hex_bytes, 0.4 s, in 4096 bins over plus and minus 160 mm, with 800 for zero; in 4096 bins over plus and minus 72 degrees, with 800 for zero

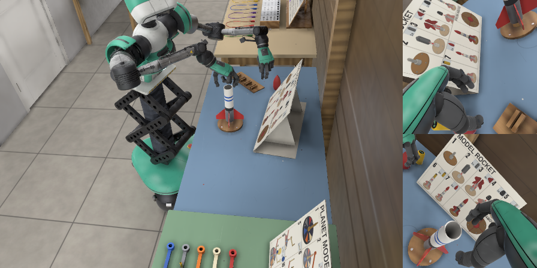R 18 932 1366, 1 100 2, 100 -1 -9, 59, tips 15 10 125, 23 83 126, 7 84 126, -10 40 66, -21 39 60. L 220 1070 1635, -1 100 0, -14 0 99, 51, tips 15 -14 125, 24 -80 125, 6 -80 125, -10 -40 66, -22 -39 60. Base. Camera 1193, -7 67 74, 99 10 0

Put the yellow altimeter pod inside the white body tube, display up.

3F06248248097F280162680080080080080080080080080080080080080080080036A6F27C88017F9636769800800800800800800800800800800800800800800800800800800
